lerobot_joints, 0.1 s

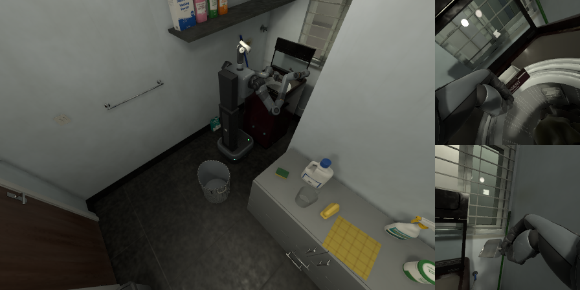R joints -4 46 18 135 18 -63 67, 548 -414 333, 71 15 -69, 62 -60 51, 0, tips 17 37 123, 23 46 121, 6 57 124, -14 42 56. L joints 55 26 -66 94 16 -68 68, 628 -71 98, 19 -4 -98, -95 23 -19, 0, tips 16 -42 122, 24 -52 125, 6 -51 124, -13 -51 121. Torso joints 693. Base. Camera -1087 -1054 1301, 36 49 -79, 75 -66 -8
{"right_j1.pos": -4.4, "right_j2.pos": 45.6, "right_j3.pos": 18.1, "right_j4.pos": 134.9, "right_j5.pos": 17.9, "right_j6.pos": -62.7, "right_j7.pos": 66.9, "right_grip.pos": 0, "right_thumb_x.pos": 17.1, "right_thumb_y.pos": 37.3, "right_thumb_z.pos": 122.8, "right_index_x.pos": 23.4, "right_index_y.pos": 45.6, "right_index_z.pos": 120.6, "right_middle_x.pos": 5.6, "right_middle_y.pos": 56.7, "right_middle_z.pos": 123.6, "right_ring_x.pos": -13.5, "right_ring_y.pos": 42.5, "right_ring_z.pos": 56.5, "left_j1.pos": 54.9, "left_j2.pos": 26.0, "left_j3.pos": -66.4, "left_j4.pos": 94.0, "left_j5.pos": 16.3, "left_j6.pos": -68.3, "left_j7.pos": 68.1, "left_grip.pos": 0, "left_thumb_x.pos": 15.9, "left_thumb_y.pos": -42.1, "left_thumb_z.pos": 122.3, "left_index_x.pos": 23.9, "left_index_y.pos": -52.0, "left_index_z.pos": 124.7, "left_middle_x.pos": 5.6, "left_middle_y.pos": -51.1, "left_middle_z.pos": 124.3, "left_ring_x.pos": -13.0, "left_ring_y.pos": -51.5, "left_ring_z.pos": 120.9, "t1.pos": 692.7, "forward.pos": 0.0, "left.pos": 0.0, "turn_left.pos": 0.0}

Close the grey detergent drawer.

{"right_j1.pos": -4.4, "right_j2.pos": 45.6, "right_j3.pos": 18.2, "right_j4.pos": 134.9, "right_j5.pos": 18.0, "right_j6.pos": -62.8, "right_j7.pos": 67.0, "right_grip.pos": 0, "right_thumb_x.pos": 23.8, "right_thumb_y.pos": 77.5, "right_thumb_z.pos": 98.7, "right_index_x.pos": 22.5, "right_index_y.pos": 33.1, "right_index_z.pos": 112.5, "right_middle_x.pos": 5.6, "right_middle_y.pos": 28.7, "right_middle_z.pos": 103.6, "right_ring_x.pos": -13.5, "right_ring_y.pos": 42.5, "right_ring_z.pos": 56.5, "left_j1.pos": 54.5, "left_j2.pos": 25.2, "left_j3.pos": -67.5, "left_j4.pos": 89.8, "left_j5.pos": 12.4, "left_j6.pos": -63.4, "left_j7.pos": 69.6, "left_grip.pos": 0, "left_thumb_x.pos": 16.1, "left_thumb_y.pos": -43.4, "left_thumb_z.pos": 121.3, "left_index_x.pos": 23.9, "left_index_y.pos": -50.4, "left_index_z.pos": 123.7, "left_middle_x.pos": 5.6, "left_middle_y.pos": -51.5, "left_middle_z.pos": 124.2, "left_ring_x.pos": -13.3, "left_ring_y.pos": -51.4, "left_ring_z.pos": 120.9, "t1.pos": 692.0, "forward.pos": 0.0, "left.pos": 0.0, "turn_left.pos": 0.0}
